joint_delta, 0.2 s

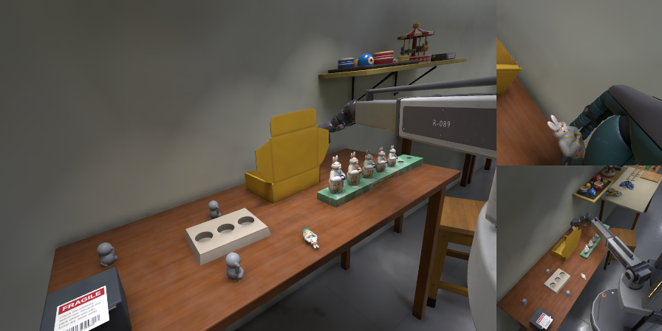R joints 53 85 265 48 -56 -72, 657 -590 89, 27 -6 -96, 96 1 27, 28, tips 15 21 122, 23 64 123, 6 63 123, -8 29 65, -17 31 56. Torso joints 577. Base. Camera 198 450 415, 61 -72 -33, -78 -61 -10

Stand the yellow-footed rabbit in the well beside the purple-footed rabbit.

R495508487462564671485t502520495i499490498m500493497r500501499l500500501 B500500500
